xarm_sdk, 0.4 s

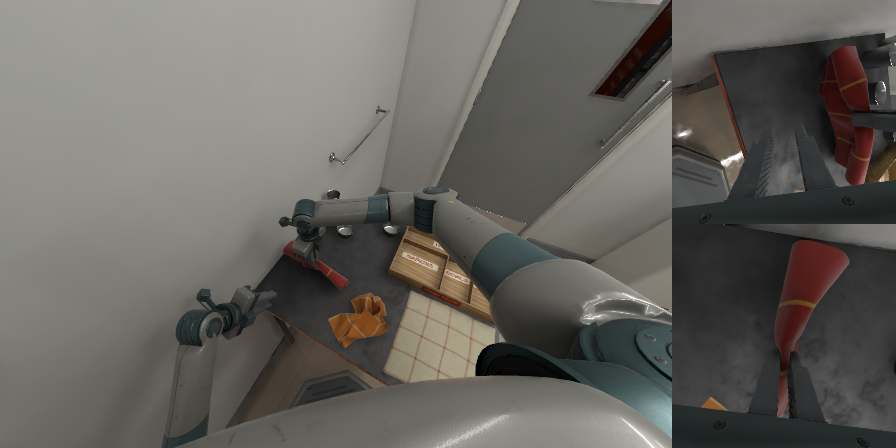R 563 -21 904, 0 0 -100, 76 -65 0, 10. L 446 139 913, 47 -40 -79, 54 -58 61, 28. Base. Head -12 50. Camera 130 -15 1635, 62 -13 -77, -21 -98 0
right.set_servo_cartesian([563.4, -20.6, 903.6, -179.9, 0.0, 49.2])
right.set_gripper_position(68)
left.set_servo_cartesian([445.9, 139.1, 913.2, 142.1, -3.1, 45.2])
left.set_gripper_position(187)
base.move(0.0, 0.0, 0.0)
head.move(-12.0, 50.2)

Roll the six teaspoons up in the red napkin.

right.set_servo_cartesian([578.6, -35.8, 899.2, -179.8, 0.0, 49.1])
right.set_gripper_position(49)
base.move(0.2, 0.0, 0.0)
